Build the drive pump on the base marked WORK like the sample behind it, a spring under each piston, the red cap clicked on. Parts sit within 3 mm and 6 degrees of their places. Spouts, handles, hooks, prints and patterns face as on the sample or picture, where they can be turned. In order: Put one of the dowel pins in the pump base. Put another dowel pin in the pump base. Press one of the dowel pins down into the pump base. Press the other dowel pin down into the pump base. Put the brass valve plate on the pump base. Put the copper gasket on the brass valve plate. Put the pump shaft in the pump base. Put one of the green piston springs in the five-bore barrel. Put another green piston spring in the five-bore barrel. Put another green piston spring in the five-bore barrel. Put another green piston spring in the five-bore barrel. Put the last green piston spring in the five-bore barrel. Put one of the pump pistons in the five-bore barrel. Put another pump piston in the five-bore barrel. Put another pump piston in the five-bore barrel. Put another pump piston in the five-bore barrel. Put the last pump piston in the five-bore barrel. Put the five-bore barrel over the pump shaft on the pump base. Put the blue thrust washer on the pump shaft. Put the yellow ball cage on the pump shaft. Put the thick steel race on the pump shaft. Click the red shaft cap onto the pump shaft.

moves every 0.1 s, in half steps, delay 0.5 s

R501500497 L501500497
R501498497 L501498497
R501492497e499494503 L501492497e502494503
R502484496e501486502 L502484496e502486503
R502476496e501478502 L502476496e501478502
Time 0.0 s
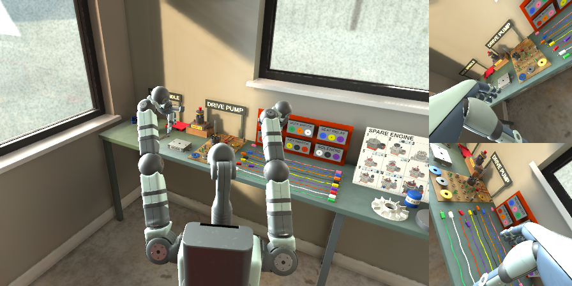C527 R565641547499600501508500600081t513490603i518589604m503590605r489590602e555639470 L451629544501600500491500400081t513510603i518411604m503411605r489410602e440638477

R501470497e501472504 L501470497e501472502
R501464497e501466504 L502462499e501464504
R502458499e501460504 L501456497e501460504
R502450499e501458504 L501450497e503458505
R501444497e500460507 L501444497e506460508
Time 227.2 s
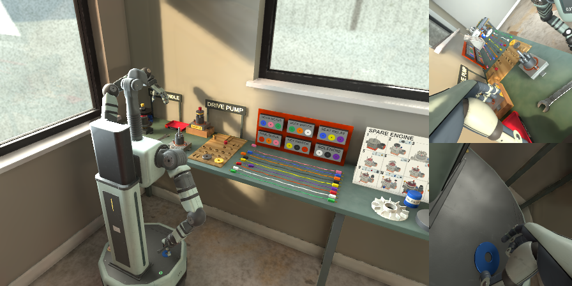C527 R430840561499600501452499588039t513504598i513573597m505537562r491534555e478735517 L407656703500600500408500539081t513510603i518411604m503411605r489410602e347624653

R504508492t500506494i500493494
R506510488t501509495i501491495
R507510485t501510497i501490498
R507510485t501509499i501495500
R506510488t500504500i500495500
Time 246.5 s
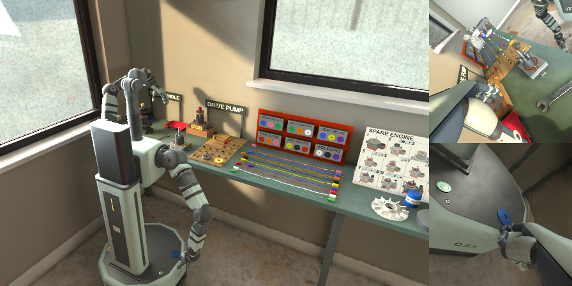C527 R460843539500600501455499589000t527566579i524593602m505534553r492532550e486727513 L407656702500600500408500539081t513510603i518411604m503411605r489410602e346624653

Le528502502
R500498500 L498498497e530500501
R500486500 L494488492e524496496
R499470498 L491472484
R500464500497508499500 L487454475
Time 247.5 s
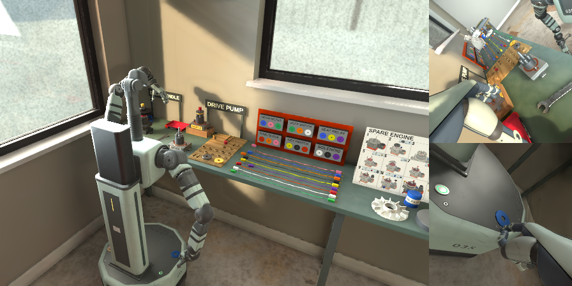C527 R460840539500600501455499589000t527566579i524593602m505534553r492532550e488725512 L406654701500600500408500539081t513510603i518411604m503411605r489410602e356623652

R492480510494536502500 L493482490
R491482508493536500500
R493482507494536499500
R493482507496536501500
R494482509496536501500
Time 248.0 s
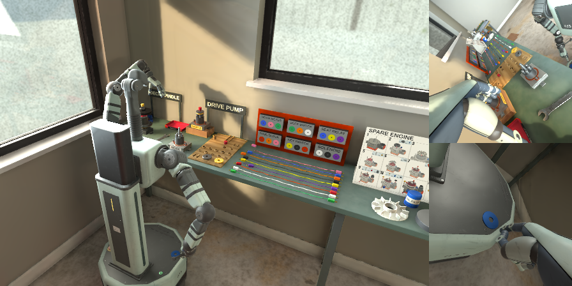C527 R459833540499600497477503597000t527566579i524593602m505534553r492532550e489720508 L403641695500600500408500539081t513510603i518411604m503411605r489410602e355618646

R493482507493536500500
R491480508493538500500
R493482507496536501500
R494482509496536501500
R494482509494536502500
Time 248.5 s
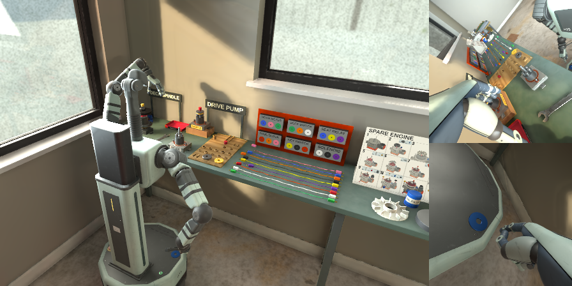C527 R457829542496600492510508599000t527566579i524593602m505534553r492532550e486719504 L403639694500600500408500539081t513510603i518411604m503411605r489410602e355618645

R493480507493536500500
R491482508494536499500
R491482508494536502500
R492484510494536502500
R490484510495536503500
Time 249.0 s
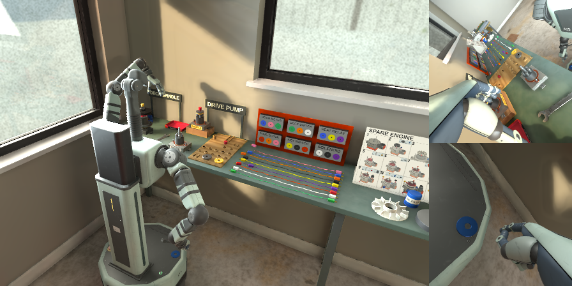C527 R455824544491599489541514590000t527566579i524593602m505534553r492532550e481718501 L403639694500600500408500539081t513510603i518411604m503411605r489410602e355618645

R488486511496536505500
R485488513497534509500
R483490514498534511500e492510503
R482490512499534513500e501512509
R482490512499534513500e500510507 L499498498
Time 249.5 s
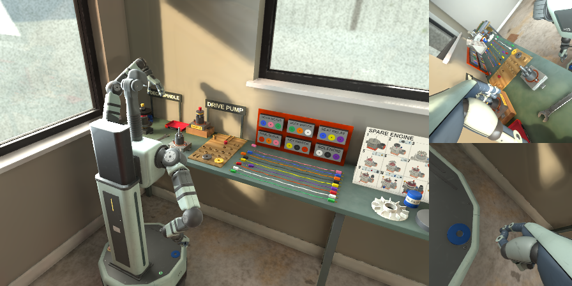C527 R453819547485598487568520571000t527566579i524593602m505534553r492532550e474719498 L403639694500600500408500539081t513510603i518411604m503411605r489410602e355618645

R482490512499534513500e497510507
R482490512498534511500e500512510
R482490512498534511500e505514514
R482490512499534513500e507514514
R482490512499534513500e501510509
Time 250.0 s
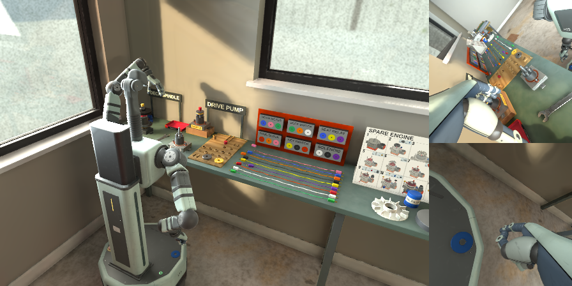C527 R449816550473596491585528546000t527566579i524593602m505534553r492532550e470722498 L403639694500600500408500539081t513510603i518411604m503411605r489410602e355618645

R481490511499534513500e498508508
R481490511499534513500e506508513
R481490511499534513500e511510516
R482490512498536511500e510512515
R481492511496536512500e503506508
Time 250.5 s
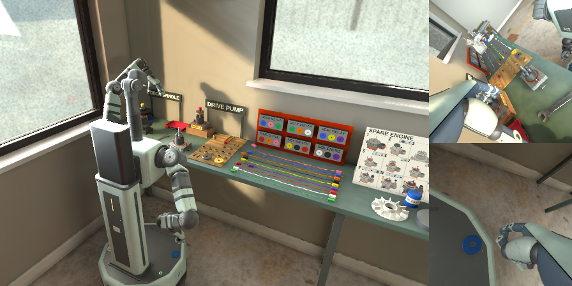C527 R444814554461592500591538518000t527566579i524593602m505534553r492532550e471725501 L403639694500600500408500539081t513510603i518411604m503411605r489410602e355618645

R479490512499534513500e502502503
R481490511499534513500e508500504
R481490511499534513500e506498501
R481490511499534513500e502496496
R486492507498524508500e501496497
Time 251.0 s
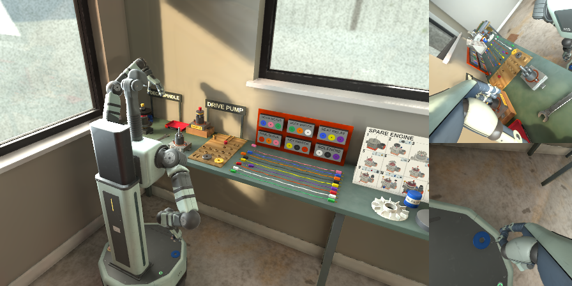C527 R439811557453587513587548489000t527566579i524593602m505534553r492532550e472727504 L403639694500600500408500539081t513510603i518411604m503411605r489410602e355618645

hold
hold
R499500498
R499500498
hold
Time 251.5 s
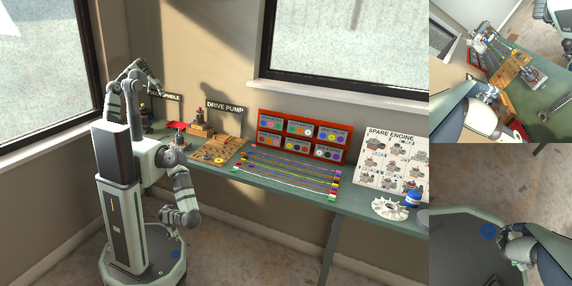C527 R434808561449582527573558463000t527566579i524593602m505534553r492532550e473727504 L403639694500600500408500539081t513510603i518411604m503411605r489410602e355618645

R499506498e500506500 L499506498e506508501
R499520498e500520500 L499520498e506522501
R500536500e499534498 L499536498e503536501
R500550500e499540498 L499548498e496542501
R502554499e498542497 L498552497e493542500
R501546497e499542498 L498544497e497542499
